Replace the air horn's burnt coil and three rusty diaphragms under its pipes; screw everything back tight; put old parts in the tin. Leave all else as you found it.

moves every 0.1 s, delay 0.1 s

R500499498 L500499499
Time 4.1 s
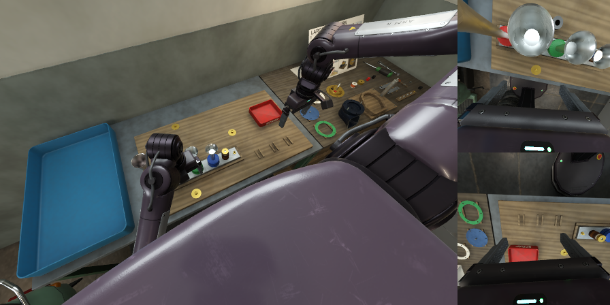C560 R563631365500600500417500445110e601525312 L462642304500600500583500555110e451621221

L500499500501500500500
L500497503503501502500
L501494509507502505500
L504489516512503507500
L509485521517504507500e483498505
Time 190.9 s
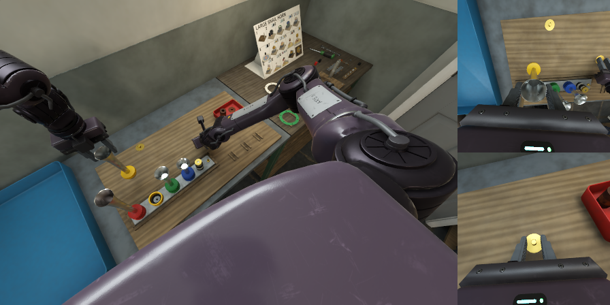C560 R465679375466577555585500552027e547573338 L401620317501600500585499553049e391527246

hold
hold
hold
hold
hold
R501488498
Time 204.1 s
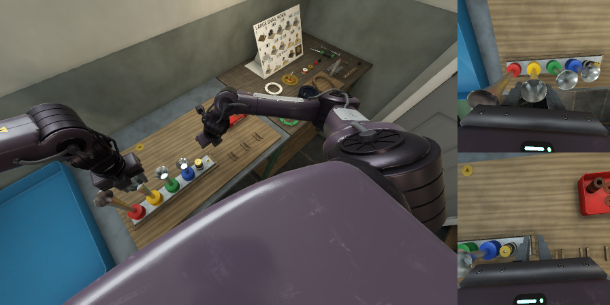C560 R477653352475593528575500566016e570583328 L426632297500600500584500554049e388530242

hold
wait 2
L500499499500503500500
L500500499500522500500
L500500499500541500500
L500500499500549500500e506489505
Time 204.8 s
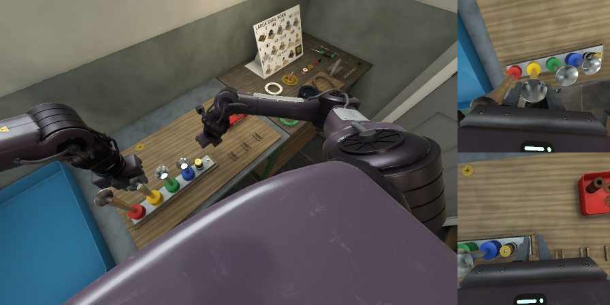C560 R477653352475593528575500566016e570583328 L426632297500600500591500541049e388530242

L500500499500551500500
L499500498500551500500e507487504
L499500498500551500500
L499500499500552500500
L499500499500552500500
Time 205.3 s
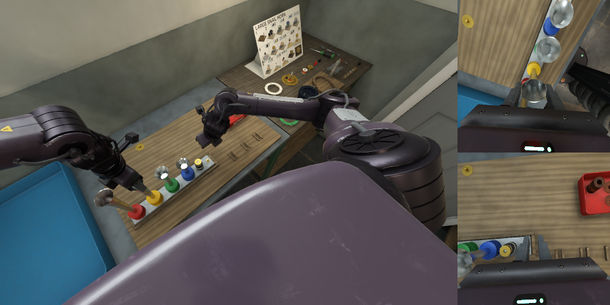C560 R477654352475593528575500566016e569584328 L426632297500600500580500440049e391523244

L499499499500551500500e502498502
L499499499500551500500
L499499499500551500500e499502500
L499500499500551500500
L499499499500551500500e499503501
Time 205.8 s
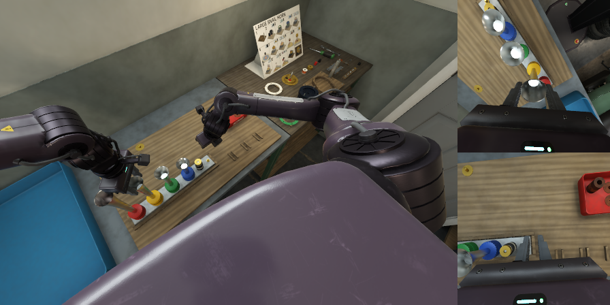C560 R477654352475593528575500566016e569583328 L426632297500600500494500400049e392521244

L499499499500551500500
L499499499500551500500e500502501
L499499499500551500500
L499499499500551500500e499504501
L499499500500551500500
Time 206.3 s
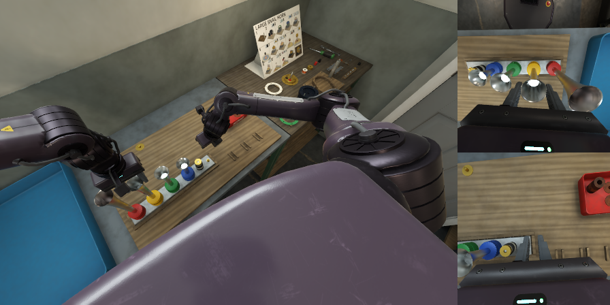C560 R477654352475593528575500566016e570584328 L426632297500600500413500450049e392521245

L499499500500551500500e501500502
L500499500500552500500
L500499499500551500500e500502501
L500499500500551500500
L500499500500552500500e502499502
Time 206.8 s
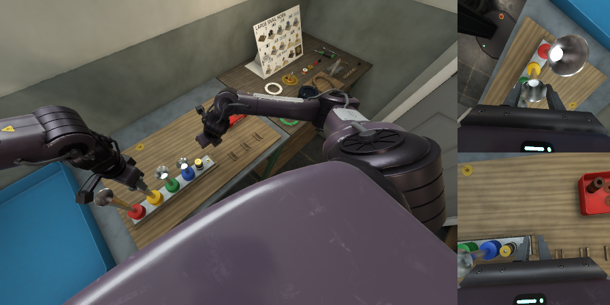C560 R477654352475593528575500566016e570583328 L426632297500600500410500545049e392522245

L500499500500552500500e499503501
L500499500500551500500
L500499499500551500500e501500502
L500499499500551500500
L500499499499551500500
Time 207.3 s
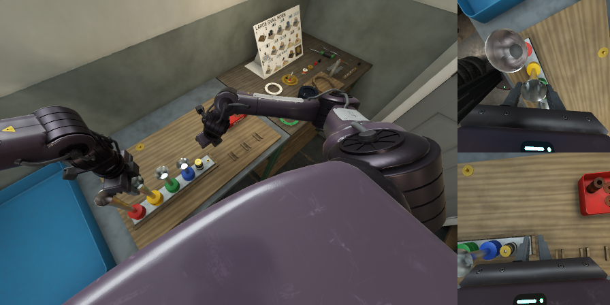C560 R477654352475593528575500566016e570584328 L426633297499600500488500599049e392522245

L500499499499551500500
L500500499500548500513
L500500499500529500500
hold
hold
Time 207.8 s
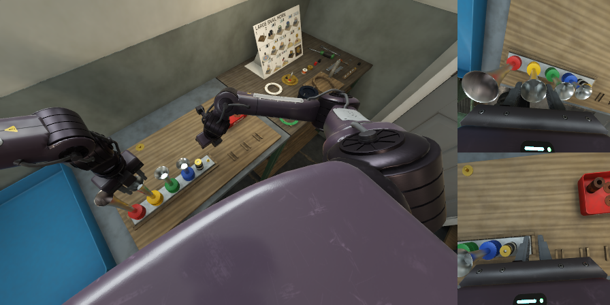C560 R477654352475593528575500566016e569584328 L426633297500600500559500581051e395517246

hold
hold
L501499498500499500500
hold
hold
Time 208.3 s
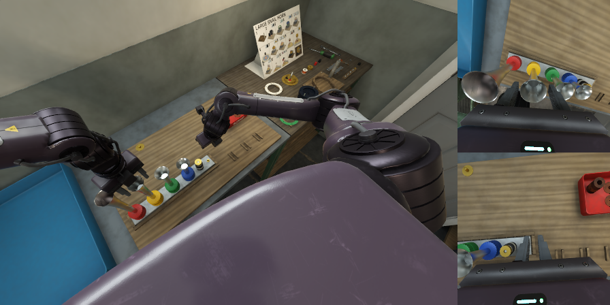C560 R477654352475593528575500566016e570584328 L426633297500600500558500581062e395517246

hold
L500499498500477500500
L500499498500454500500
L499500499500447500500
L499500499500446500500
L500499499500446500500
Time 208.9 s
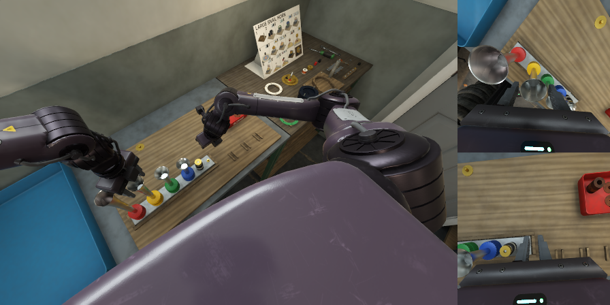C560 R477654352475593528575500566016e570584328 L426633297500600500507500600062e392521245

L500499498500446500500e496510499
L501500498500447500500
L501499499500447500500
L500499499500446500500
L500500499500446501500
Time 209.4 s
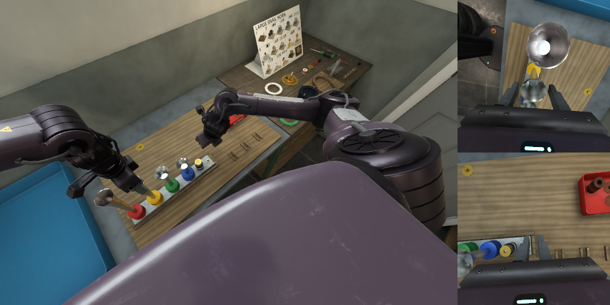C560 R477654352475593528575500566016e570584328 L426633297500600499418501557062e389528243

L500500499500446501500
L500499499500446500500e497510499
L500499498500446500500
L500500498500447500500
L501500498500447500500e499507500
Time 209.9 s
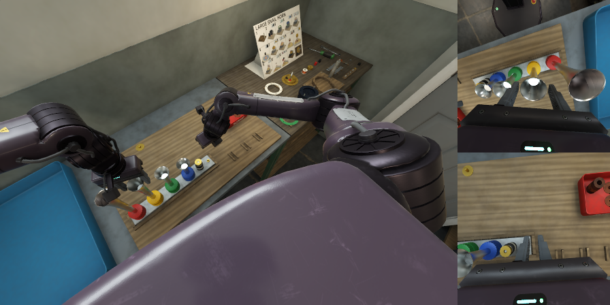C560 R477654352475593528575500566016e570584328 L426633297500600500406500467062e386535242

L500499499500446500500e502498502
L500499499500446501500
L501500499500446501500e501499502
L501500498500446500500e501498502
L500499498500447500460
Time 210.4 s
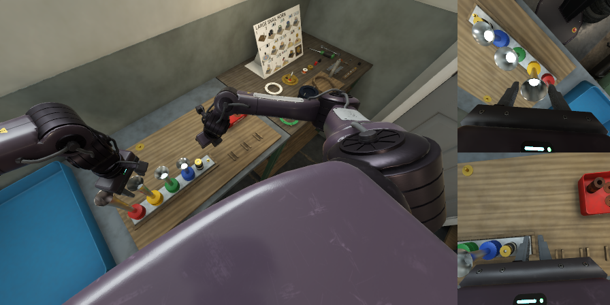C560 R477653352475593528575500566016e570583328 L426633297500600500490500400062e386535241

L500499499500447500460e502499503
L500500499500450500460
L500499499500470500500e501499501
L500500498500495500500
L500499499500522500460
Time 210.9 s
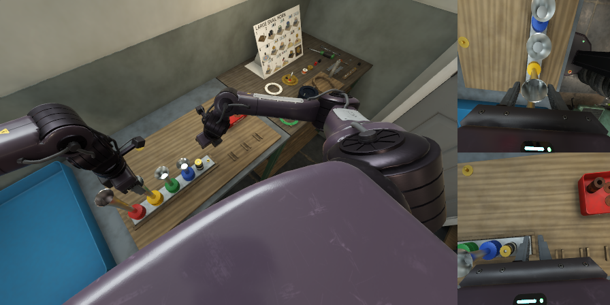C560 R477654352475593528575500566016e570584328 L426633297500600500570500429051e386536241

L500499499500543500490
L500499499500552500490
L500499499500554500490
L500499499500553500500
L500499499500553500500
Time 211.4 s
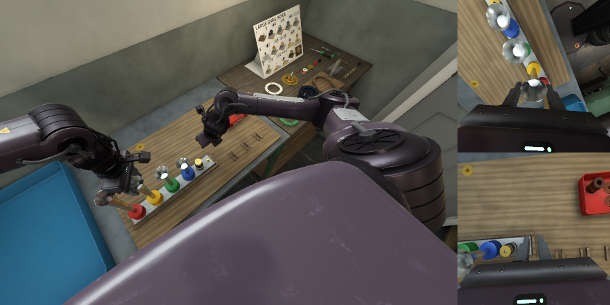C560 R477653352475593528575500566016e570583328 L426633297500600500513500401050e387532242

L500499499500554500500
L500499499500553500500e506489505
L500499499500553500500
L500499499500554500500
L500499499500554500500e507487504
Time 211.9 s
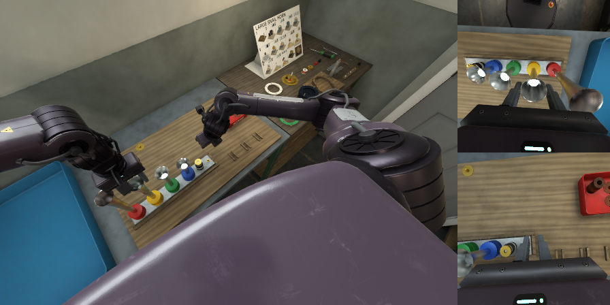C560 R477654352475593528575500566016e570584328 L426633297500600500416500446050e389527244

L500499499500553500500
L500499499500553500500
L499499499500553500500e504495503
L499499499500553500500e499501500
L499499499500553500500
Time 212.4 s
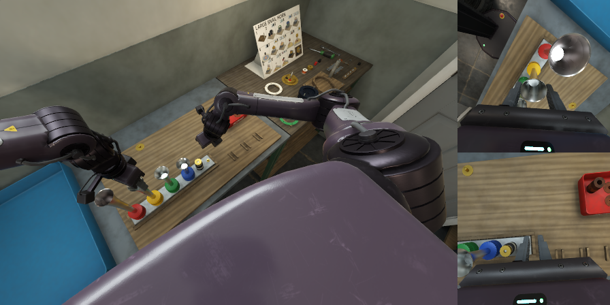C560 R477654352475593528575500566016e570584328 L426633297500600499406500535050e392521245

L499499499500553499500e499502500
L500499499500554499500
L500499499500553500500e499504501
L500499499500553500500
L499499499500553500500
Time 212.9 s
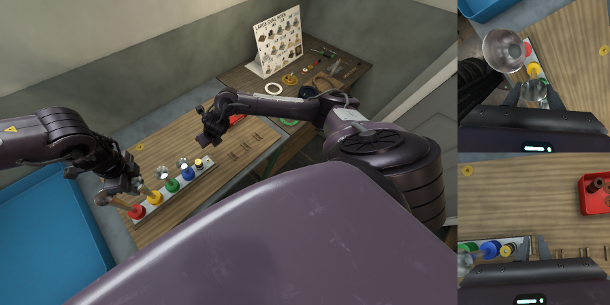C560 R477654352475593528575500566016e570584328 L426633297500600500491500600050e392522245

L499499499500550500512
L499499499500530500500
hold
hold
hold
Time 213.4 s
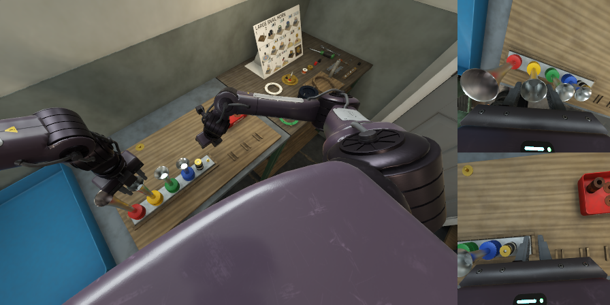C560 R477654352475593528575500566016e569584328 L426633297500600500555500583052e394519246

hold
L501499498
hold
hold
hold
L500500499500477500500
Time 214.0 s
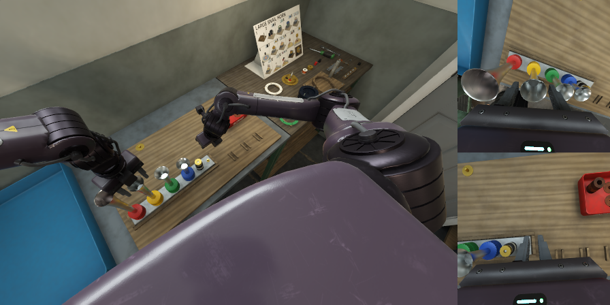C560 R477654352475593528575500566016e570584328 L426633297500600500555500584062e394518246

L500500499500453500500
L500499498500446500500
L500499498500447500500e495511499
L500500498500447500500
L500500499500446500500
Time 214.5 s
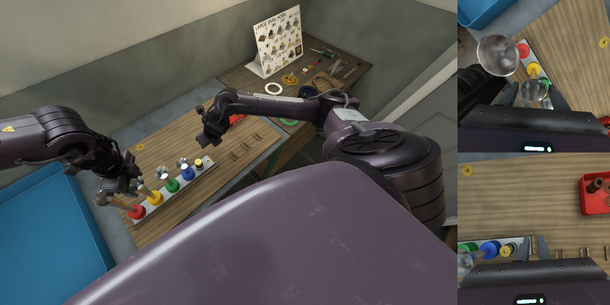C560 R477654352475593528575500566016e570584328 L426633297500600500482500598062e391524244

L500499499500446500500
L500499498500446500500
L500500499500446501500e497510500
L500500499500446500500
L501499499500447500500
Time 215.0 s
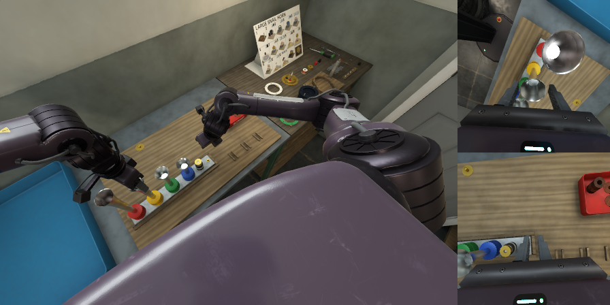C560 R477654352475593528575500566016e570584328 L426633297500600500410501544062e388530243

L501499499500447500500
L500500498500446500500e498508499
L500500498500446501500
L500499499500446501500e501500502
L501499499500446500500
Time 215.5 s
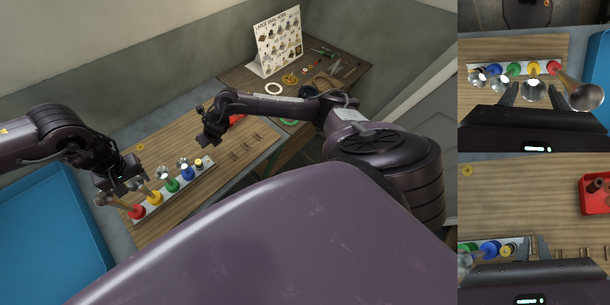C560 R477654352475593528575500566016e570583328 L426633297500600500423500436062e386536241

L501499499500447500500e500502501
L500500498500447500500e501496501
L500499498500446500500
L500499499500446500460e500503501
L500500499500446500460e501501502
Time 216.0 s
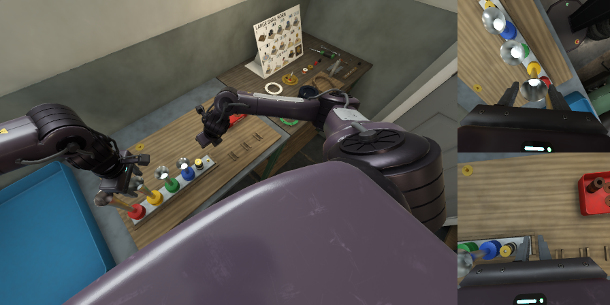C560 R477653352475593528575500566016e570583328 L426633297500600500505500400062e386536241

L500500499500450500460e502497503
L500499498500470500500
L501499498500495500500
L500500499500523500460e503494503
L500500499500544500490
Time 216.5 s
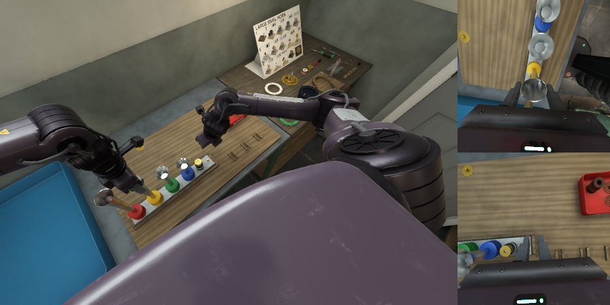C560 R477654352475593528575500566016e570584328 L426633297500600500574500432051e386535241

L500500499500552500490
L500499499500553500490
L500499499500553500500
L500499499500553500500
L500499499500553500500
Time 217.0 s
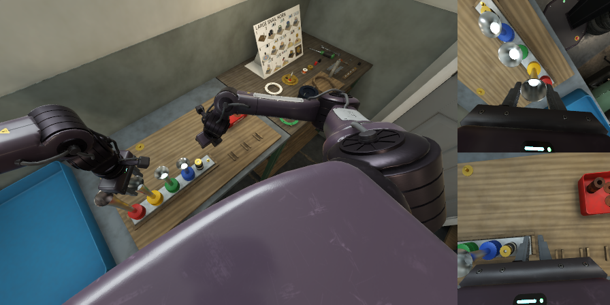C560 R477654352475593528575500566016e570584328 L426633297500600500497500400051e388530242

L500499499500554500500
L500499499500554500500e507487505
L500499499500553500500
L500499499500553500500
L500499499500553500500
